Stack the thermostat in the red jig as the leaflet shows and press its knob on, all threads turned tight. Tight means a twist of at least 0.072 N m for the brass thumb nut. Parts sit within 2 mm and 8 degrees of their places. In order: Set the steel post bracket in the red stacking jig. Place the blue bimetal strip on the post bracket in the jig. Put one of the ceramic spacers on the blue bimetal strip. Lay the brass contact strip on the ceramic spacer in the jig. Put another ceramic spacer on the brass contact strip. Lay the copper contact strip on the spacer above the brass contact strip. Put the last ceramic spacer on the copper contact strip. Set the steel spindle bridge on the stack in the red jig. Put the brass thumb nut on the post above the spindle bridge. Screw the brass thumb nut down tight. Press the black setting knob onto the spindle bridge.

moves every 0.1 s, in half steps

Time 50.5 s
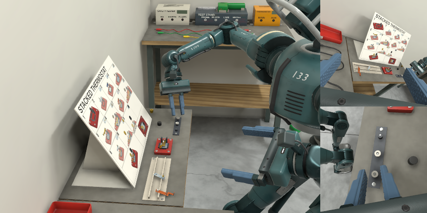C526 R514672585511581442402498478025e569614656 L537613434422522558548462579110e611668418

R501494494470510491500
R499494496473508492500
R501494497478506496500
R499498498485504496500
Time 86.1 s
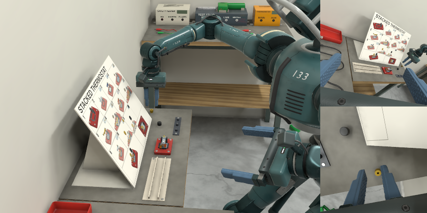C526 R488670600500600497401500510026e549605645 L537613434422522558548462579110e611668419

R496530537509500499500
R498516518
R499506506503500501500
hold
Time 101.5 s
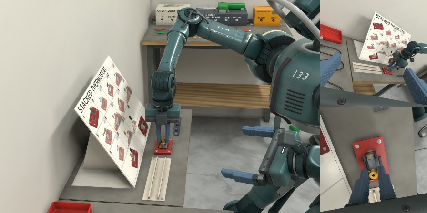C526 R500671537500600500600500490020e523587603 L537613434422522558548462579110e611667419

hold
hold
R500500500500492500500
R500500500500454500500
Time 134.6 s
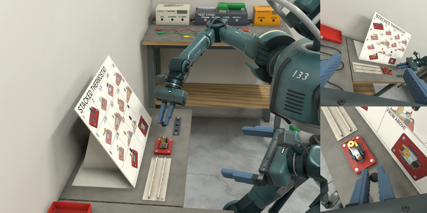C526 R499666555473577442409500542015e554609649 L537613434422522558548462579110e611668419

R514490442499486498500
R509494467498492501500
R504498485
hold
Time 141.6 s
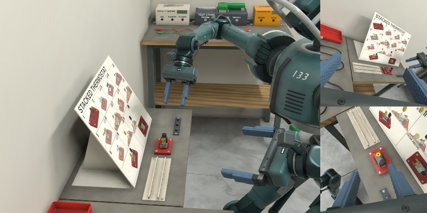C526 R509645552477577440407500536051e558607651 L537613434422522558548462579110e611668419

hold
hold
hold
hold
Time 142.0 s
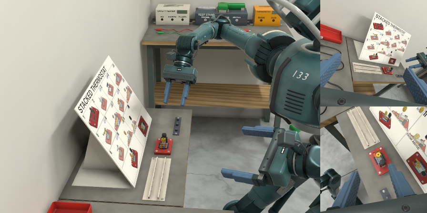C526 R509645552477577440407500536051e558607651 L537613434422522558548462579110e611668419

hold
hold
hold
hold
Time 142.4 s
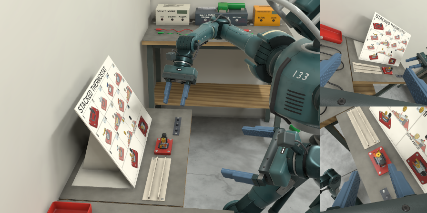C526 R509645552477577440407500536051e558607651 L537613434422522558548462579110e611668419

done
